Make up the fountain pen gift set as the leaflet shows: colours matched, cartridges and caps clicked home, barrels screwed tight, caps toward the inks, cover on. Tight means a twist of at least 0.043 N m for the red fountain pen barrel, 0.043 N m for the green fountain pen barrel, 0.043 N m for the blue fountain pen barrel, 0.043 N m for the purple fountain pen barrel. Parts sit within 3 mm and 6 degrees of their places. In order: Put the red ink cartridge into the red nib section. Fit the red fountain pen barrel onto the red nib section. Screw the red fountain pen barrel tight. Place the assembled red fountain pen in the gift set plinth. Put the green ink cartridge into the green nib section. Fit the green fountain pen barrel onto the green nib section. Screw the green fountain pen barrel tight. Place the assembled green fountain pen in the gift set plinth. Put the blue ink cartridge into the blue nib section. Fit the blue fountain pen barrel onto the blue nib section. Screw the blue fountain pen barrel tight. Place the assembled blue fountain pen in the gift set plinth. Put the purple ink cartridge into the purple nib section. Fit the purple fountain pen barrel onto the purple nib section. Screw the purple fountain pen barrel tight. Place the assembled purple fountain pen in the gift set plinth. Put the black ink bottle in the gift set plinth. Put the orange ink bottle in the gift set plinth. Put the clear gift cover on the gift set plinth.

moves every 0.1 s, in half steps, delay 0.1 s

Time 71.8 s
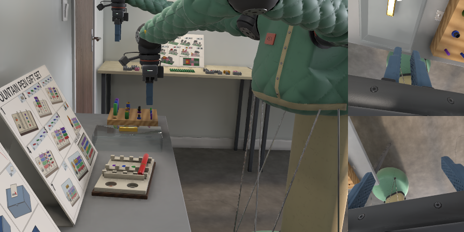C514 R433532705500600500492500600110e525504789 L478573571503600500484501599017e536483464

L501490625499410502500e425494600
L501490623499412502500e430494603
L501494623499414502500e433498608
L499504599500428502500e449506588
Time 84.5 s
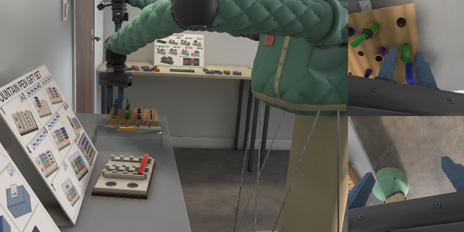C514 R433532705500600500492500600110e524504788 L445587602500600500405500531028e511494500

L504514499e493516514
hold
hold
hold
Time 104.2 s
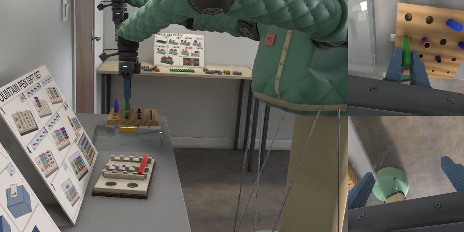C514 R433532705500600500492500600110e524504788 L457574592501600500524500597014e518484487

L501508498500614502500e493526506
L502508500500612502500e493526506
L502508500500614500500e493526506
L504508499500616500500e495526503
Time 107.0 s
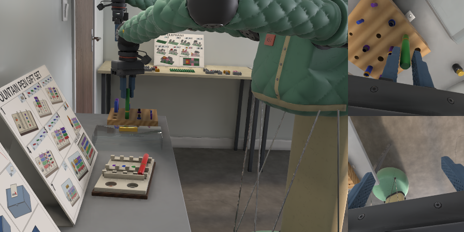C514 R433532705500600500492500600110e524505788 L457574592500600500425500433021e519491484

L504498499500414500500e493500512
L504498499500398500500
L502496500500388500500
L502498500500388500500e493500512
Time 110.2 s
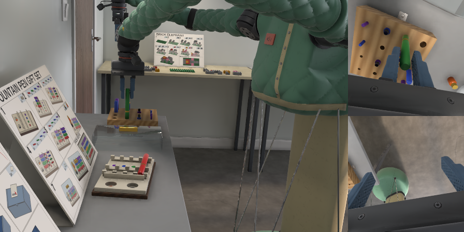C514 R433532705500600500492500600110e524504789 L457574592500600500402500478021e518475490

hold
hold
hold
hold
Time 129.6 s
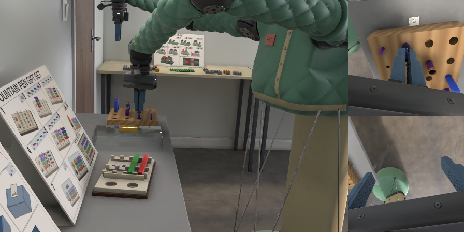C514 R433532705500600500492500600110e524504788 L468586593500600500404500527005e519484487

hold
hold
L501506498e495508505
L503494497e496502507
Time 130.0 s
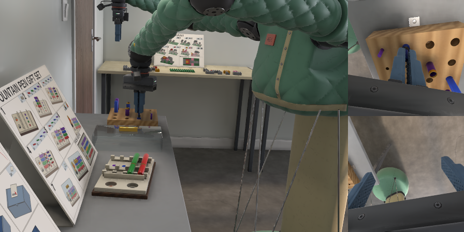C514 R433532705500600500492500600110e524504788 L468587593500600500404500527005e518484487

L503468497500500500500e500488502
L504438499e504470501
L502414501e507456502
L501410506e505460505
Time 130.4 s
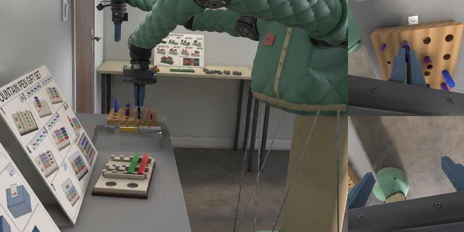C514 R433532705500600500492500600110e524505788 L468576593500600500404500527005e520477486

L495424522e494472520
L485448543e479488540
L474476564e463504562
L468490580e455514579
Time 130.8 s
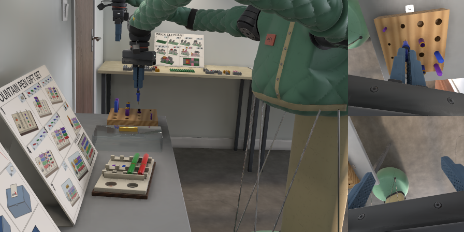C514 R433532705500600500492500600110e524505789 L465565599501600500404501527005e519472489

L465498586e453518587
L467498586e457516588
L473502576
L479508560
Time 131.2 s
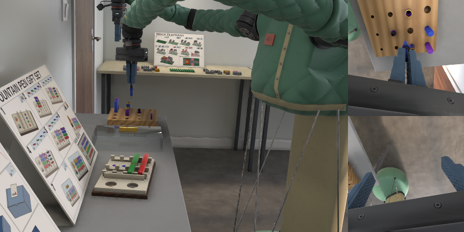C514 R433532705500600500492500600110e524504788 L458565618501600500404501527005e511473506

L488508536
L495506515
hold
L502498500
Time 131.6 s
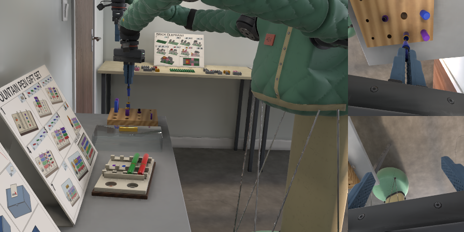C514 R433532705500600500492500600110e524504788 L455567625501600500404501527005e507476515

hold
L502498500
hold
hold
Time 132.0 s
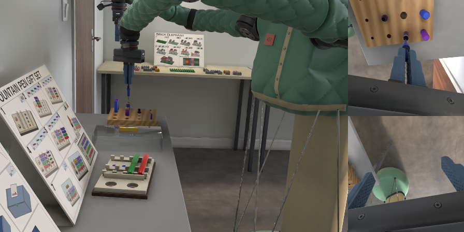C514 R433532705500600500492500600110e524504788 L455567625501600500404501527005e507476515

hold
L503500497
L504504499
L502516500
L502528500
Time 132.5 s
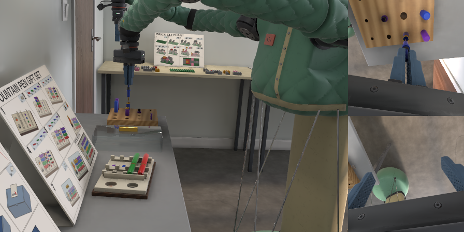C514 R433532705500600500492500600110e524504788 L455568625501600500404501527005e507477515

L502536500e490528517
L502538500
L504532499
L504526499
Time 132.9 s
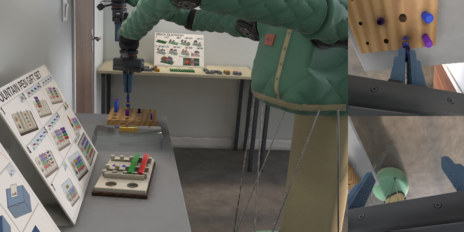C514 R433532705500600500492500600110e524504788 L454577625501600500404501527005e506481516

L504520499
L504518499
L504518499
hold
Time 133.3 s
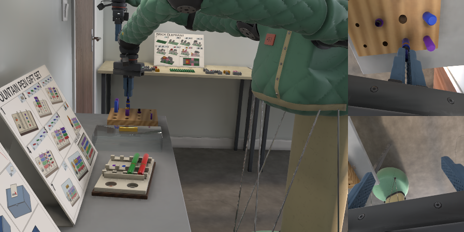C514 R434532705500600500492500600110e524504788 L455580625500600500404500527005e505483516

L501512498500500500500
L503510497
L503504497
L504500499
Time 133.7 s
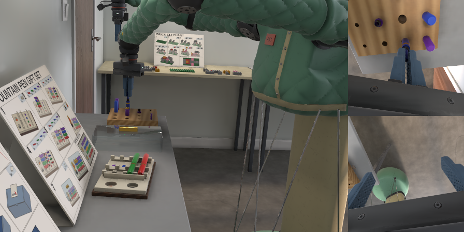C514 R433532705500600500492500600110e524504788 L454579625500600500404500527005e505483516

L504500499
hold
hold
L504496499
hold
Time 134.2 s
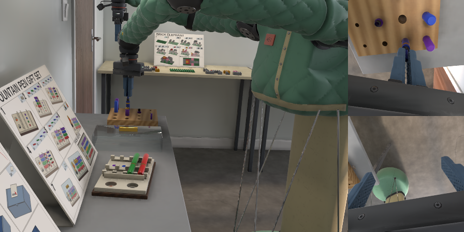C514 R433532705500600500492500600110e524504788 L455579625500600500404500527005e506483516

hold
hold
L502498500500500500522
hold
hold
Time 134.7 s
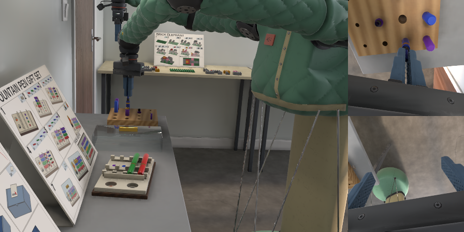C514 R433532705500600500492500600110e524504788 L454579625500600500404500527007e505483516

hold
L504494499
L504486499
L501474496
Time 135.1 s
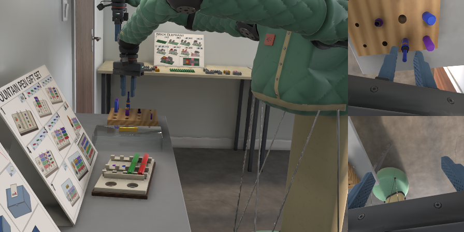C514 R433532705500600500492500600110e524504788 L455579625501600500404500527027e506483516

L495462489
L484460477
L470472460
L462490452e503510487
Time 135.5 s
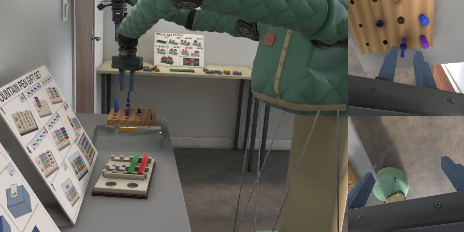C514 R433532705500600500492500600110e524504788 L452572622500600500404500527027e507480512

L465510455e500518492
L474522467e496524501
L488524482
L499516494
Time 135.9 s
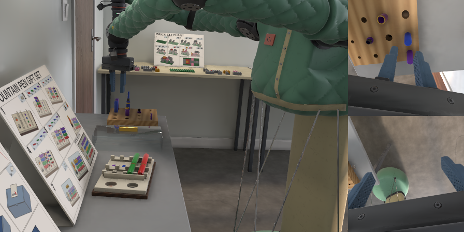C514 R433532705500600500492500600110e524505788 L445575613501600500404501527027e508483510

hold
hold
hold
hold
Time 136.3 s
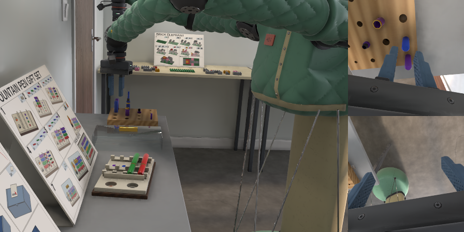C514 R433532705500600500492500600110e524505788 L445577613500600500404500527027e508483510

L502504500
L502514500
L504530499
L503542497
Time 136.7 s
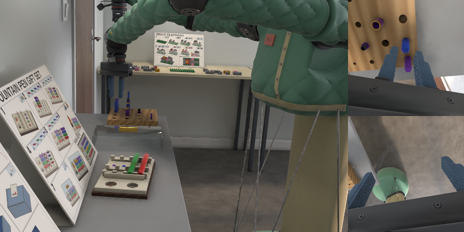C514 R433532705500600500492500600110e524505788 L445581613501600500404501527027e507486510

L503546497
L504540499e492530516
L502526500
L502512500
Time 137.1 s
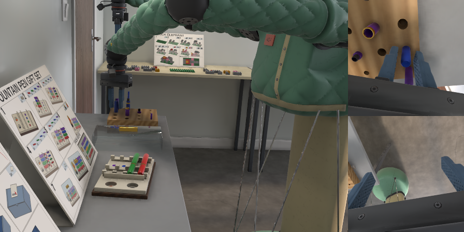C514 R433532705500600500492500600110e524505788 L445589613501600500404501527027e507490511

hold
L502498500
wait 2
L502498500500500502473
hold
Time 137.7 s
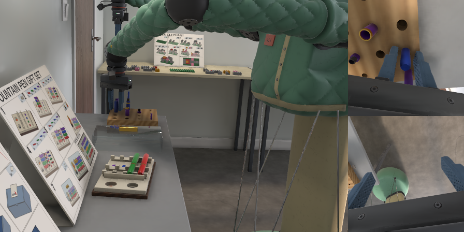C514 R433532705500600500492500600110e524505788 L444591613500600500404500527027e506491511

L504496499500500500500
hold
L502494500
L502486500
